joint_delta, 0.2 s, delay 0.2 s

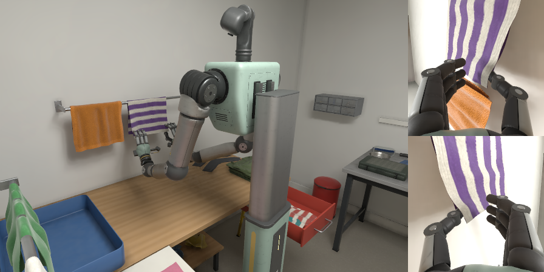R joints 9 -3 -24 64 26 53 9, 653 -79 1130, 79 8 61, -61 -6 79, 40, tips 0 -30 145, 23 28 147, 0 28 146, -23 28 146. L joints 13 7 -26 62 20 54 21, 672 122 1125, 75 -25 61, 59 -18 -79, 40, tips 0 30 145, 23 -28 147, 0 -28 147, -23 -28 147. Torso joints 936. Base. Camera -529 866 1550, 65 -70 -30, -74 -68 1

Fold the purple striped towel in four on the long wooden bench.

R503501500503499494499501t500499500i500500500m500500500r500500500 L506499500497499497499501t500500500i500500500m500499500r500500500 B500500500
